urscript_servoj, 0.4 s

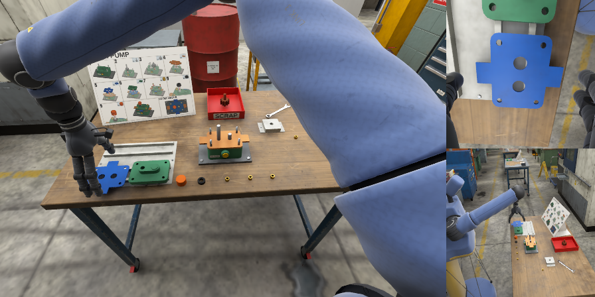R joints 112 -7 -110 94 -66 20 19, 640 276 65, 0 0 -100, -99 14 0, 152, tips 0 -89 177, 15 87 178, -15 87 178. Torso joints 647. Base. Head -12 45. Camera 136 -17 586, 69 -15 -71, -21 -98 0
servoj([1.9591, -0.1233, -1.9183, 1.6406, -1.1488, 0.3564, 0.3375])
rq_move(0)
set_thumb([0.000, -0.089, 0.177])
set_index([0.015, 0.087, 0.178])
set_middle([-0.015, 0.087, 0.178])
set_torso([0.647])
set_base([0.000, 0.000, 0.0000])
set_head([-0.2131, 0.7786])

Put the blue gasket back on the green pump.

servoj([1.9483, -0.1243, -1.9223, 1.6424, -1.1417, 0.3393, 0.3407])
rq_move(1)
set_thumb([0.000, -0.088, 0.177])
set_base([0.000, 0.000, 0.0004])
